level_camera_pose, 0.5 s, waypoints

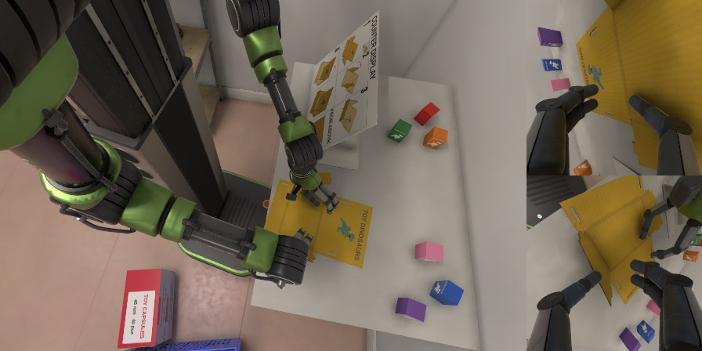R 105 761 120, 38 80 46, 51 -60 61, 40, tips 0 -26 144, 12 30 147, -12 30 147. L 198 808 250, 55 69 -47, -52 73 45, 43, tips 0 30 145, 12 -30 147, -12 -30 147. Base. Camera 844, 2 92 39, 100 -2 0
R526690280538580546551440561040t500500500i500500500m500500500 L549702313555569453448573545043t500500500i500500500m500500500 B500500500

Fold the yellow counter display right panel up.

R524692276539579547550439561043t500496503 L549704313554570453447572545078t500534499
